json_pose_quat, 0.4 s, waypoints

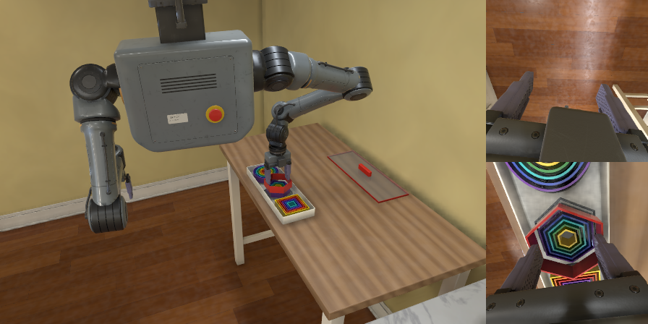R 251 -315 935, 0 -1 -100, 16 -99 0, 75. L 231 316 971, 0 0 -100, 0 -100 0, 94. Base. Camera -957 14 1753, 85 -13 -51, -18 -98 -5
{"right": {"position": [0.251, -0.315, 0.935], "rotation": [0.003, 0.997, 0.080, -0.002], "gripper": 0.075}, "left": {"position": [0.231, 0.316, 0.971], "rotation": [0.000, 1.000, 0.000, 0.000], "gripper": 0.094}, "base": [0.000, 0.000, 0.000]}

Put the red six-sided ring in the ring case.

{"right": {"position": [0.251, -0.315, 0.909], "rotation": [0.002, 0.997, 0.081, -0.002], "gripper": 0.078}}
